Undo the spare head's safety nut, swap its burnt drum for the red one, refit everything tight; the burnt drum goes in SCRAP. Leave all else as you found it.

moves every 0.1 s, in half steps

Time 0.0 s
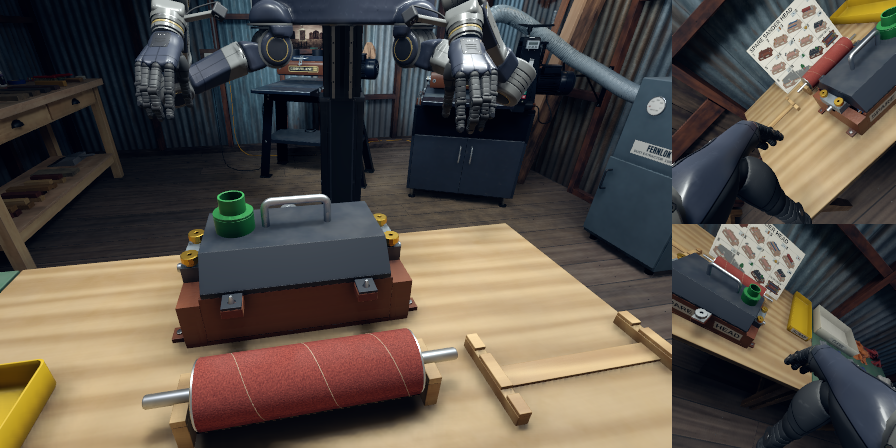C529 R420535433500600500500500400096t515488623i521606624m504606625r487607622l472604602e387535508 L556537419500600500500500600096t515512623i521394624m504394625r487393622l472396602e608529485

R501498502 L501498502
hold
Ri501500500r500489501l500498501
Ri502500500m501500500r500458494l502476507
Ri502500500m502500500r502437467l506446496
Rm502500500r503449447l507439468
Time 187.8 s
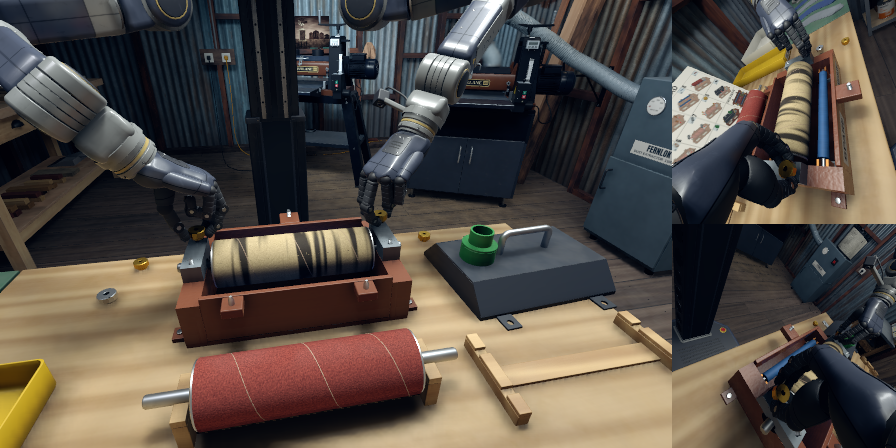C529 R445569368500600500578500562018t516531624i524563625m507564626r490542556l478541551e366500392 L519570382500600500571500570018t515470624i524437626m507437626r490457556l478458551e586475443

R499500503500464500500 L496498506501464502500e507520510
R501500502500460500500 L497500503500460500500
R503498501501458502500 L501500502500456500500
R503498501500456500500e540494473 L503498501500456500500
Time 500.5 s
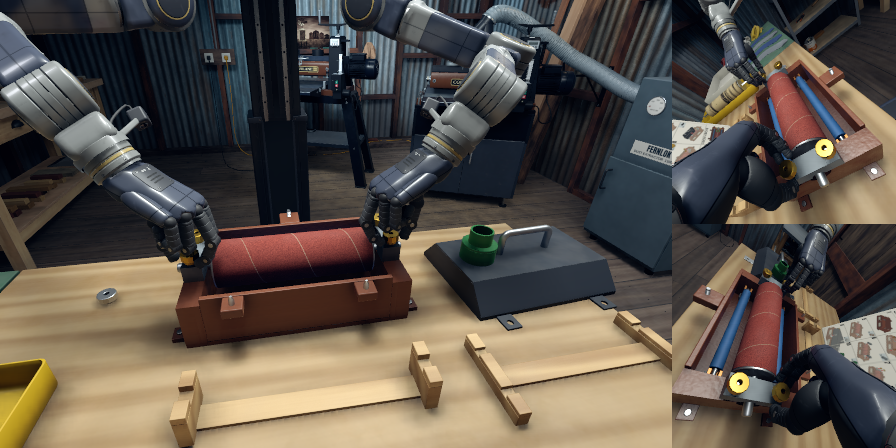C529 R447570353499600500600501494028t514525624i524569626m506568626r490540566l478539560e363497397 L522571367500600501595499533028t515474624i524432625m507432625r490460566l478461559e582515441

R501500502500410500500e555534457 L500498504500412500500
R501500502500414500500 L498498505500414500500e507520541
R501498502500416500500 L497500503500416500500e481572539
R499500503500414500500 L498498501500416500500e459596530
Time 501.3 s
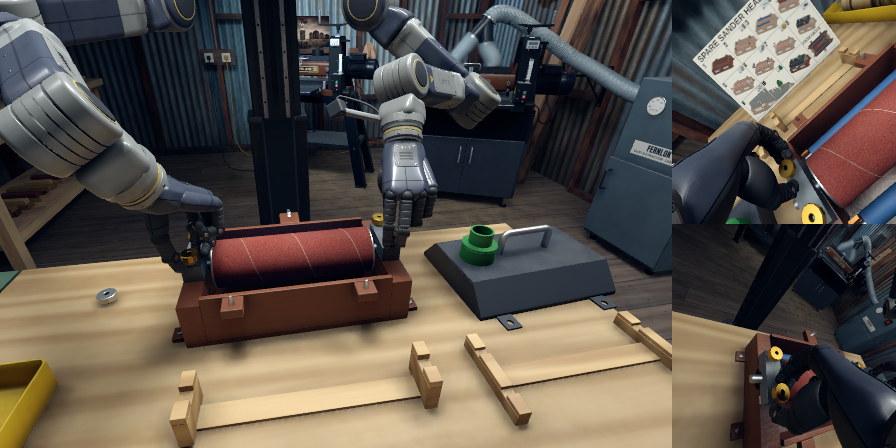C529 R448571353500600499526500597027t515526624i524568626m506567625r490540566l478539560e394500379 L521570368498600500488500599027t515474624i524432625m507432625r490460566l478461559e572536450

R499498503501392502500i500493499m500495500 L498500501501390497500
R501498502501400502500t500505500i500498500m500495500e572482485 L497502503501398497500t500496500i500505500m500505500e427522421
R498500501500412500500t500502500i500498500m501500500 L497502503502412499500t501501500m499500500
R498500501498466501500t500508497i499494498m500498498r500500499l500500499 L497502503504466498500t501494498i499502499m499503498
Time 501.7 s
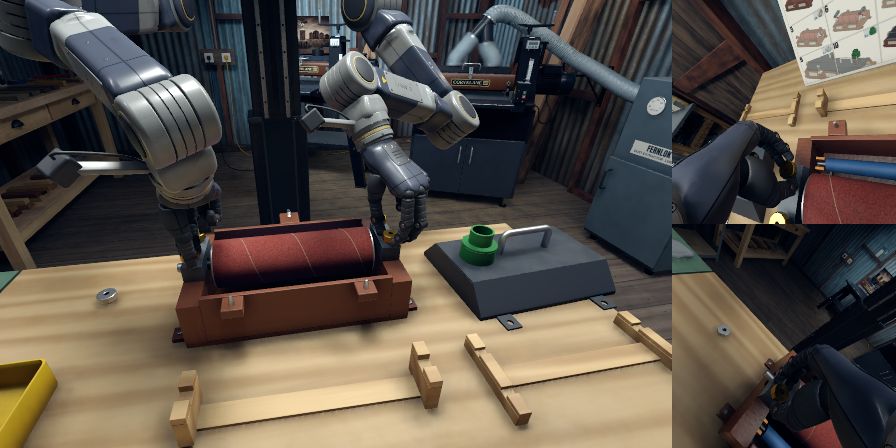C529 R448570353500600500452500588021t516529625i524565626m506564626r490540566l478539560e409496376 L521570367498600499423499564021t514472625i524436626m507436626r490460566l478461559e557542435

R498500501498536501500t500514496i499490497m500494497r500500497l501500497e488506503 L499502503503534497500t502487496i499504498m499505497r500500497l501500498
R496500502500582500500t501515495m499492497 L500500504501580497500i499505498m500506498e560484554
R499500503500602500500t502515496i498490497r500500497l501501497e439518515 L502500504500600500500i499506499r500500497l501500497
R499500503500608500500t504515495r500500497l501501497 L502500504500608500500t500487496i499507498r500500497
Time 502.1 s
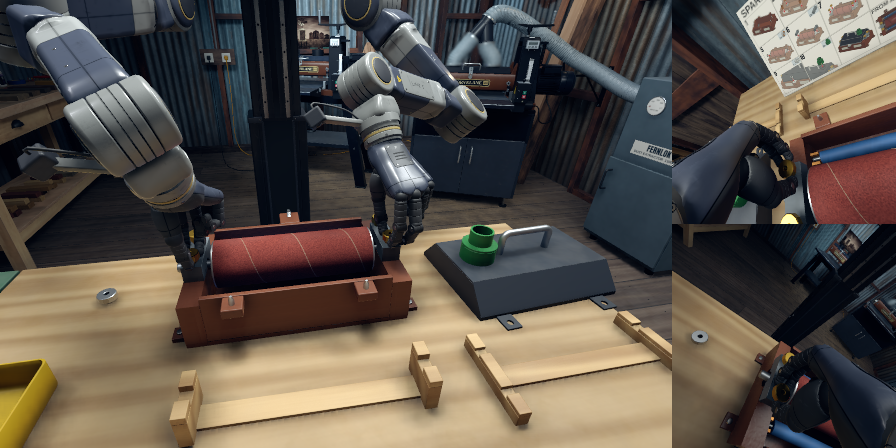C529 R448571353499600500499500600018t514531624i524563625m506563625r490540563l479539557e401499377 L521570367499600501461499592019t516470624i524436625m506437625r490460563l479461557e567540445

R499500503499610498500e408516529 L502500504500610500500t500486496i499508498m500506498r500500497l500500498e569450556
R499498503499604498500r500500497l500500498 L500500504500604500500t499485495m500507497r500500497l500500498
R498498501500594500500l500500498e413510541 L502500504501596502500t499485496r500500497l500500498
R499498503500588500500r500501497l500500498 L502500504501590502500l500499498
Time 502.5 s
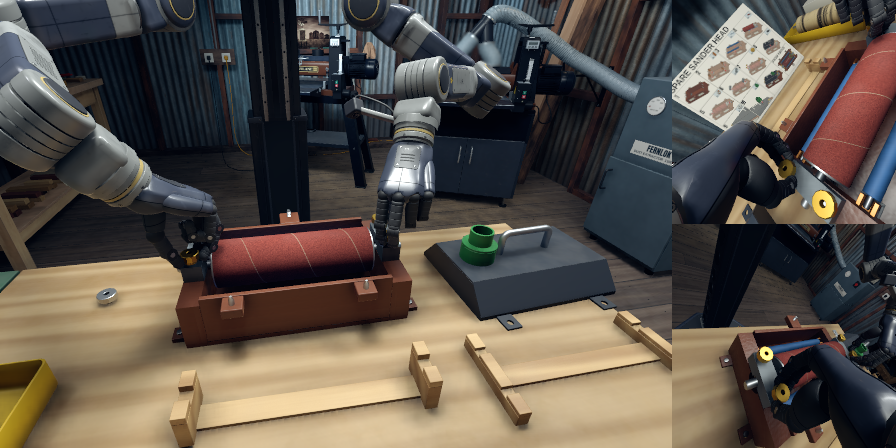C529 R447571353499600500570500572018t515530624i524563625m505563625r490540559l479540554e381502384 L522571368500600501537499593018t515469624i524437625m506436625r490460560l479460554e580528453

R497498503497586499500e423500548 L501500502500588500500m500508497r500499497l500499498
R497498503497586499500l500501498 L503500501500588500500
R499498503500590500500e439480545 L503498501501590502500
R499498503500592500500t503515496r499501499e452460535 L501498502501594502500r500499499l500499499
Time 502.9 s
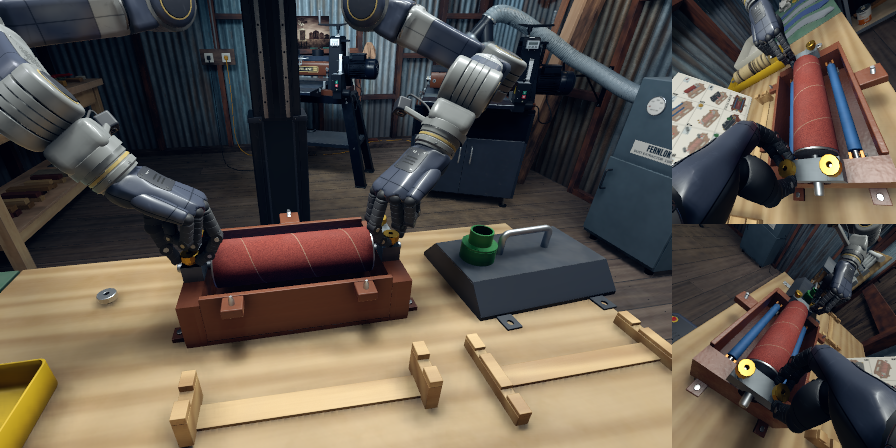C529 R447571353499600500599501513018t514530624i524563625m505563625r490541557l479541552e365500395 L522570367501600501586499550018t515468624i524436625m506436625r490459557l478459552e582520446

R499498503500582500500e472434517 L501500502499584503500
R499498503500558500500 L501498502499558503500
R499498503498538501500r500501499l500501500 L499498503500538500500r499499499l500499499
R499498503498532501500 L499498503500532500500t501489497i498507498m500507498
